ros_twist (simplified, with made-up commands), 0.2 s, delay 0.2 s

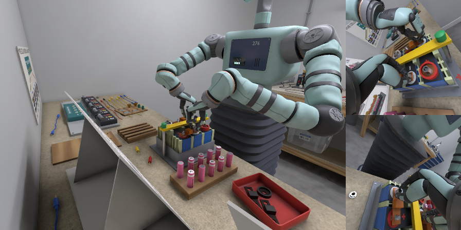R 368 -53 122, 0 0 -100, -87 49 0, 3, tips 12 28 104, 13 50 105, 5 36 58. L 424 51 120, 0 0 -100, -44 90 0, 1, tips 13 -29 104, 14 -50 105, 6 -36 56. Base. Camera 832 476 378, -55 -76 -34, -81 58 2

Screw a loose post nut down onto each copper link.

right_twist: {linear: {x: 0.000, y: 0.001, z: -0.003}, angular: {x: 0.00, y: 0.01, z: -0.91}}
right_gripper: {position: 0.000}
right_thumb: {thumb_x: 0.000, thumb_y: 0.000, thumb_z: 0.000}
right_index: {index_x: 0.000, index_y: 0.000, index_z: 0.000}
right_middle: {middle_x: 0.001, middle_y: 0.005, middle_z: -0.007}
left_twist: {linear: {x: -0.001, y: 0.002, z: 0.006}, angular: {x: 0.00, y: 0.00, z: -0.74}}
left_gripper: {position: 0.000}
left_thumb: {thumb_x: 0.000, thumb_y: 0.000, thumb_z: 0.000}
left_index: {index_x: 0.000, index_y: 0.000, index_z: 0.000}
left_middle: {middle_x: 0.000, middle_y: -0.005, middle_z: -0.007}
cmd_vel: {linear: {x: 0.000, y: 0.000}, angular: {z: 0.00}}
